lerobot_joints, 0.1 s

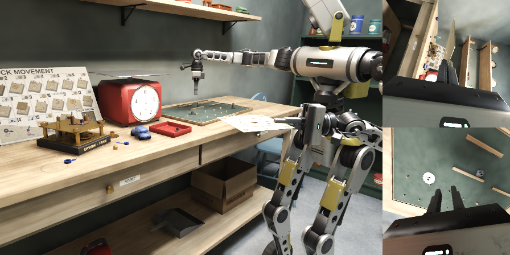R joints 104 101 -99 79 -93 94 11, 276 -643 127, 0 0 -100, -55 -84 0, 24. L joints -4 32 -7 125 49 -23 77, 486 171 169, 86 -50 0, 0 0 100, 1. Torso joints 435. Base. Camera 1100 725 370, -49 -83 -27, -87 50 3
{"right_j1.pos": 103.9, "right_j2.pos": 100.6, "right_j3.pos": -99.3, "right_j4.pos": 78.6, "right_j5.pos": -93.3, "right_j6.pos": 93.9, "right_j7.pos": 11.4, "right_grip.pos": 22, "left_j1.pos": -3.6, "left_j2.pos": 32.3, "left_j3.pos": -6.6, "left_j4.pos": 125.1, "left_j5.pos": 48.6, "left_j6.pos": -23.2, "left_j7.pos": 76.7, "left_grip.pos": 1, "t1.pos": 435.4, "forward.pos": 0.0, "left.pos": 0.0, "turn_left.pos": 0.0}

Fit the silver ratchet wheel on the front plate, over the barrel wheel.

{"right_j1.pos": 104.3, "right_j2.pos": 103.0, "right_j3.pos": -101.1, "right_j4.pos": 71.3, "right_j5.pos": -93.8, "right_j6.pos": 91.7, "right_j7.pos": 16.3, "right_grip.pos": 22, "left_j1.pos": -3.7, "left_j2.pos": 32.4, "left_j3.pos": -6.8, "left_j4.pos": 125.0, "left_j5.pos": 48.8, "left_j6.pos": -22.6, "left_j7.pos": 76.5, "left_grip.pos": 0, "t1.pos": 435.6, "forward.pos": 0.0, "left.pos": 0.0, "turn_left.pos": 0.0}
